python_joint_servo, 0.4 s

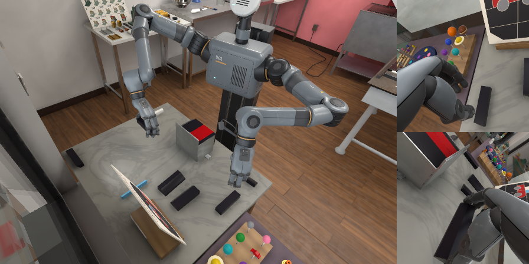R joints 109 85 -117 121 119 -33 -45, 531 -204 135, 17 -11 -98, 21 97 -7, 96, tips 17 -19 119, 30 115 119, 6 113 123, -18 102 121. L joints 53 76 -51 119 58 -84 84, 585 259 178, -9 -10 -99, -88 -47 12, 35, tips 16 -21 124, 26 -73 124, 6 -72 125, -13 -41 67. Torso joints 671. Base. Camera 1081 378 854, -63 -35 -69, -53 84 6
right.servo_j([1.902, 1.488, -2.039, 2.106, 2.076, -0.577, -0.791])
right.gripper.move(0.096)
right.move_thumb(0.017, -0.019, 0.119)
right.move_index(0.030, 0.115, 0.119)
right.move_middle(0.006, 0.113, 0.123)
right.move_ring(-0.018, 0.102, 0.121)
left.servo_j([0.931, 1.327, -0.883, 2.082, 1.018, -1.473, 1.472])
left.gripper.move(0.035)
left.move_thumb(0.016, -0.021, 0.124)
left.move_index(0.026, -0.073, 0.124)
left.move_middle(0.006, -0.072, 0.125)
left.move_ring(-0.013, -0.041, 0.067)
torso.move(0.671)
base.move(0.000, 0.000, 0.000)

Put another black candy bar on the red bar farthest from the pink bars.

right.servo_j([2.015, 1.462, -2.159, 2.207, 1.777, -0.464, -0.348])
right.move_thumb(0.018, 0.004, 0.124)
right.move_index(0.028, 0.090, 0.127)
right.move_middle(0.006, 0.098, 0.126)
right.move_ring(-0.017, 0.102, 0.121)
left.move_middle(0.006, -0.073, 0.125)
left.move_ring(-0.013, -0.040, 0.066)
